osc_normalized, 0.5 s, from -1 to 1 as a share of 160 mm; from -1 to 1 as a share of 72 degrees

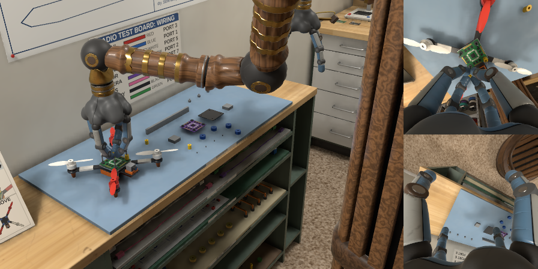R 602 -354 1061, 0 0 -100, 0 100 0, 195, tips 0 -110 179, 109 0 179, 0 109 179, -109 0 179. L 573 382 964, 0 -1 -100, 59 -81 0, 6, tips 0 11 180, 13 0 179, 0 -14 179, -13 0 179. Base. Camera -449 736 1598, 73 -47 -49, -55 -83 -3

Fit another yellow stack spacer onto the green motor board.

[0.000, 0.000, 0.000, 0.000, 0.000, 0.000, -1.00, 0.000, 0.000, 0.000, 0.000, 0.000, 0.000, 0.000, 0.000, 0.000, 0.000, 0.000, 0.000, 0.007, 0.002, -0.025, 0.000, 0.000, 0.000, 1.00, 0.000, 0.000, 0.000, 0.000, 0.000, 0.000, 0.000, 0.000, 0.000, 0.000, 0.000, 0.000, 0.000, 0.000, 0.000]
